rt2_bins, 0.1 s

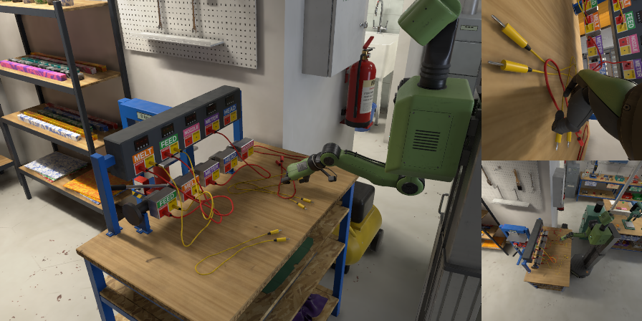R 461 -254 20, 28 -51 -81, 87 49 0, 21, tips 17 22 107, 17 72 107, 6 43 74, -10 40 66. Base. Camera 121 1077 855, 35 -81 -47, -93 -38 -3

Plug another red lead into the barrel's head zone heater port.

0 126 127 136 128 128 128 200 128 128 128 128 128 128 128 128 128 128 128 128 128 128 128
